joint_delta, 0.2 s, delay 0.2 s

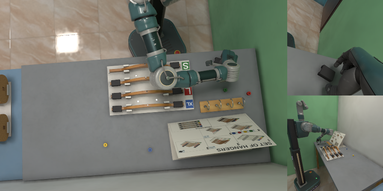R joints 74 11 -99 84 112 -62 -74, 398 143 839, 0 0 -100, -72 69 0, 29, tips 15 16 124, 15 77 125, 7 43 74, -10 40 66, -22 39 60. Torso joints 710. Base. Camera 540 -372 2119, -12 5 -99, 44 90 -1

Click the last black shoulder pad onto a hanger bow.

R483493493496485517505501t500500500i500500500m500500500r500500499l500500500 B500500500
